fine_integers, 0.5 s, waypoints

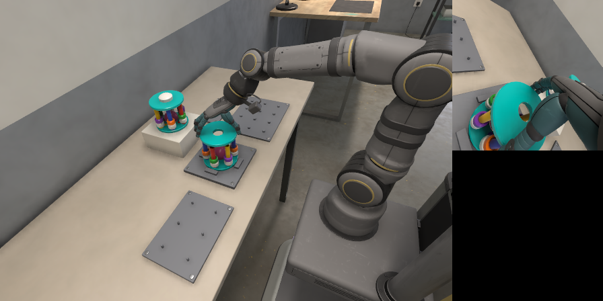R 442 3 115, 1 -1 -100, 90 43 1, 81, tips 13 -18 99, 18 95 101, 3 96 102. Base. Camera 163 454 545, 36 -63 -68, -90 -44 -7
44241,254,11472,16705,26411,5,8060,1324,-1808,9903,1781,9549,10054,332,9554,10196,0,0,0

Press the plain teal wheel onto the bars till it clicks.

44261,261,10458,16710,26402,-6,8060,1328,-966,10195,1705,8625,10417,326,8995,10350,12,0,-1
